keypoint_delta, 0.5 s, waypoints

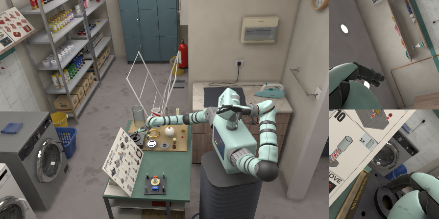R -257 1355 1570, -2 100 0, -94 -2 34, 81, tips 13 -16 100, 18 95 101, 3 96 101. L 238 709 922, -71 21 -67, 68 44 -58, 81, tips 13 10 103, 18 -89 104, 3 -90 105. Base. Camera 2340, -3 57 82, 100 6 0

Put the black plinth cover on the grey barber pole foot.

R434523570492502494499498510t500498499i500501499m500501500 L499500500t500500500i500500500 B500500500
